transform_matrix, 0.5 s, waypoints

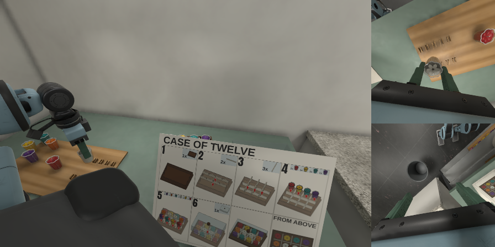R 330 -303 189, 0 1 -100, 0 100 1, 110. L 205 584 136, 0 0 -100, 6 100 0, 40. Base. Head 42 35. Camera 157 59 525, 61 55 -57, 67 -74 0
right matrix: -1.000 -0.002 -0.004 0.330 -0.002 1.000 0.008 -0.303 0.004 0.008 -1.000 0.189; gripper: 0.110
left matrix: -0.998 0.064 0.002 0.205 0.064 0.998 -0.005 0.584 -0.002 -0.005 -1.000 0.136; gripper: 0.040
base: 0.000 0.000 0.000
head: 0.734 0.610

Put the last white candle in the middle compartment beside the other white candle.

left matrix: -0.997 0.073 -0.001 0.385 0.073 0.997 -0.003 0.480 0.000 -0.003 -1.000 0.137; gripper: 0.032
